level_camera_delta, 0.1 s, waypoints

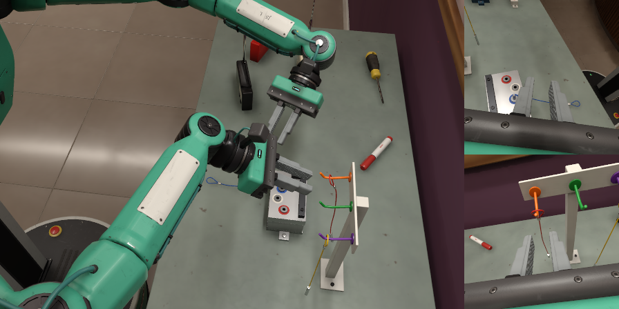R 133 664 448, 89 44 -11, -12 0 -99, 22. L 96 731 612, -45 53 -72, -85 0 53, 22. Camera 924, 0 79 61, 100 0 0

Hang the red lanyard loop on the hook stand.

R460474509500500498500 L500500500500500500500
